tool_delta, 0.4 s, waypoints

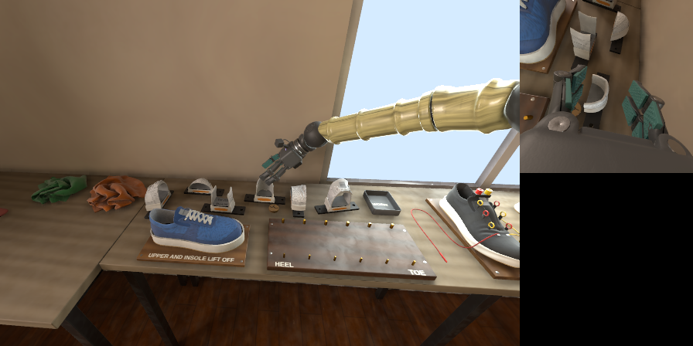R 30 451 694, -69 72 9, 13 0 99, 72. Camera 565, 0 55 84, 100 0 0

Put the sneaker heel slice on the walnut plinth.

R445498573500506499500
